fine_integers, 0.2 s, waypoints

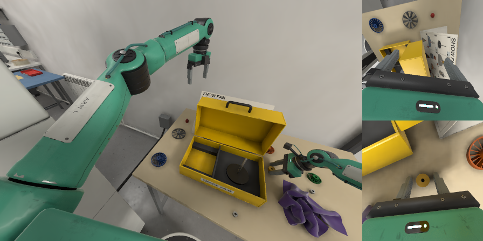R 561 -398 15, 20 43 -88, 91 -42 0, 51. L 772 53 393, 0 0 -100, 82 -58 0, 110. Base. Camera 140 14 630, 75 15 -64, 20 -98 0
56068,-39820,1537,-23776,-15125,-5981,5148,77168,5325,39264,-27890,-14435,-30,11000,0,0,0

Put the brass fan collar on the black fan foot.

56137,-39812,1505,-23779,-15123,-5978,1148,77158,5330,39271,-27889,-14436,-25,11000,0,1,0
